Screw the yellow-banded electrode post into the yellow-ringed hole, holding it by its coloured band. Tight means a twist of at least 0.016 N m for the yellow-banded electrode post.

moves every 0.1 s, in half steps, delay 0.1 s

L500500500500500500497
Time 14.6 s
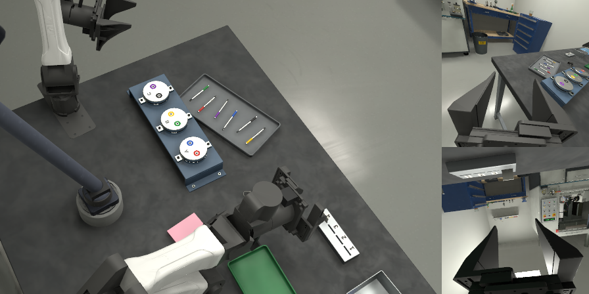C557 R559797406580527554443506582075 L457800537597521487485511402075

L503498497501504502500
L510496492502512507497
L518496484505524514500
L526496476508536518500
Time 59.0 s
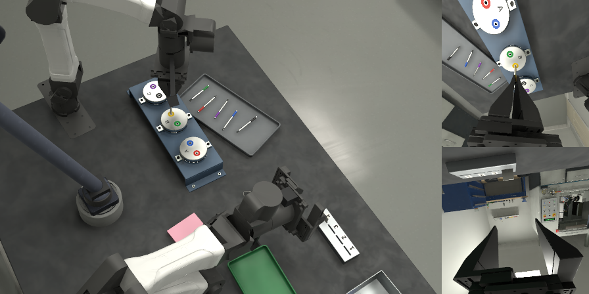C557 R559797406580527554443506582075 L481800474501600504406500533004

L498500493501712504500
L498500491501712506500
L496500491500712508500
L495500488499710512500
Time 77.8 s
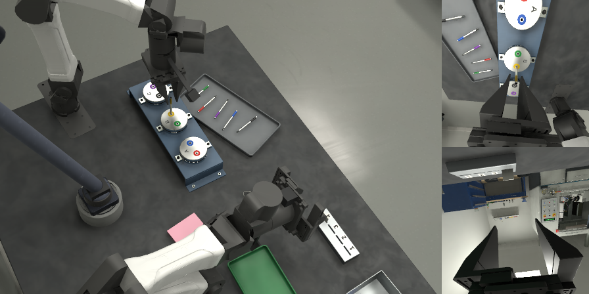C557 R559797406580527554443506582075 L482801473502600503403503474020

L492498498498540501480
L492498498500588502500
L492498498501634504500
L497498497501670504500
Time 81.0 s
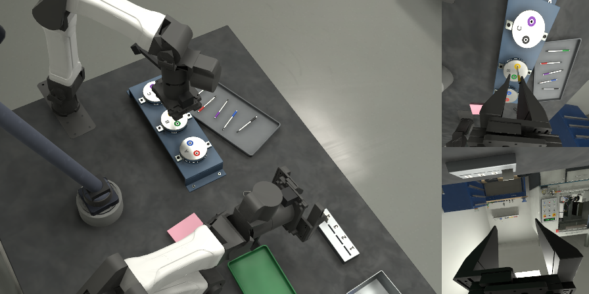C557 R559797406580527554443506582075 L482801474504600503586495551020

L488500491494290501500
L490498489494292499500
L495498486492292498500
L499498485493292496500
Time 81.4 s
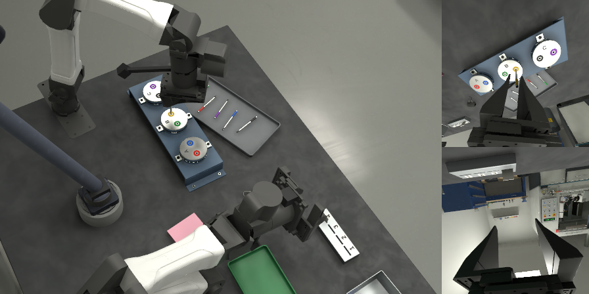C557 R559797406580527554443506582075 L480801475503600503520496598020

L501498486493292496500
L499496487493292494500
L497494487493292494500
L501494488494292492500
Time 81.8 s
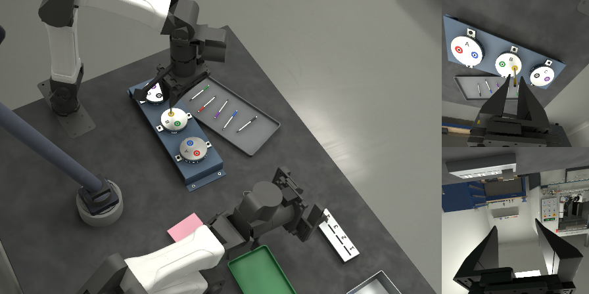C557 R559797406580527554443506582075 L480801474501600503441498581020

L505494489494292492500
L506496493493300494500
L507498496495336495500
L508498500
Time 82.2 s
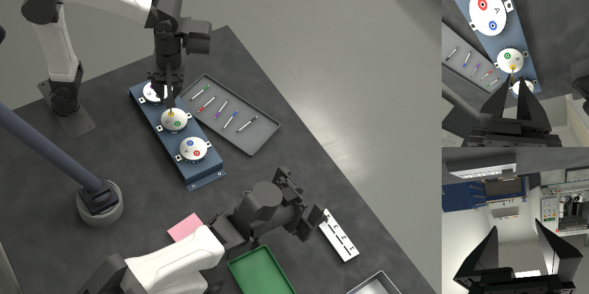C557 R559797406580527554443506582075 L479801473502600503401502513020

L506498501496424499500
L504500501
hold
hold
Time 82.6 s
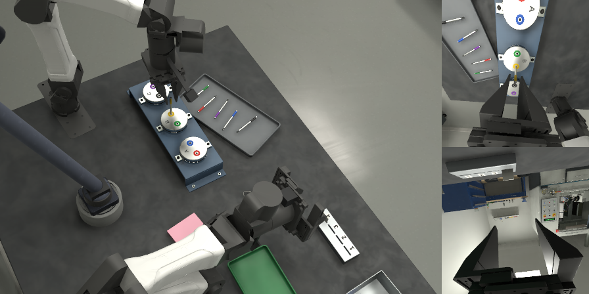C557 R559797406580527554443506582075 L481801473503600503403503476020

L492500498499538504480
L490500498499586504500
L492500498501634504500
L497500497502668507500
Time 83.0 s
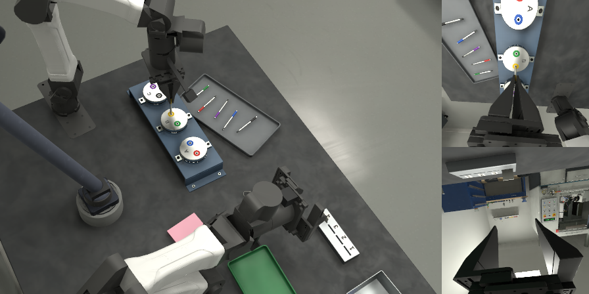C557 R559797406580527554443506582075 L481801473502600503402503479004

L497500497502690507500
L497500497502700507500
L497500497501708504500
L495500495501712504500
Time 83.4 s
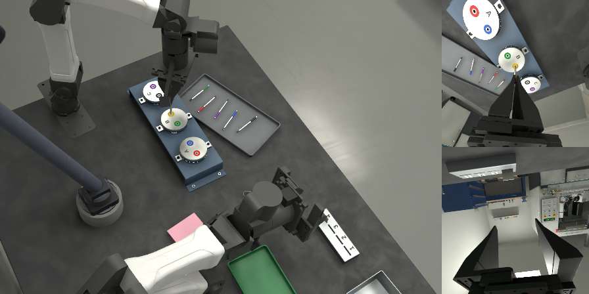C557 R559797406580527554443506582075 L481800474501600504414499551004

L496500493501712506500
L494500490500712510500
L495502488499712512500
L493502488501710515500
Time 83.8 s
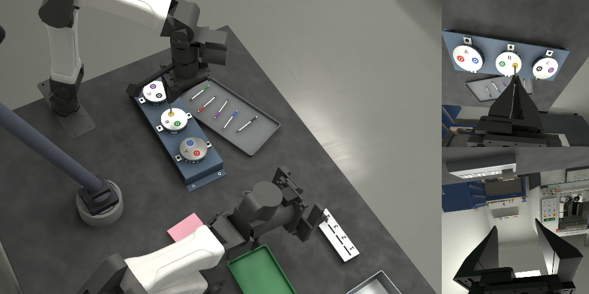C557 R559797406580527554443506582075 L482800475505600506480495598004

L491502487500710516500
L489502487502710517500
L487502487502710517500
L482502488504708517500
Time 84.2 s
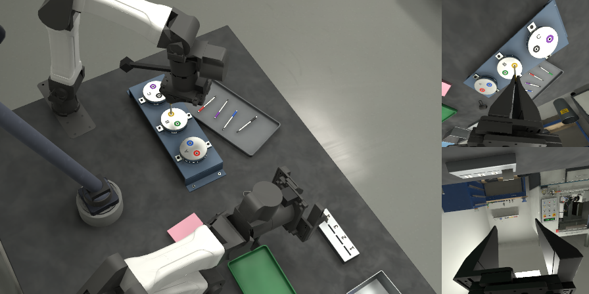C557 R559797406580527554443506582075 L483800475506600505559492580004

L480502487502708517500
L478504489504708517500
L478504490504708517500
L478504490506700516500
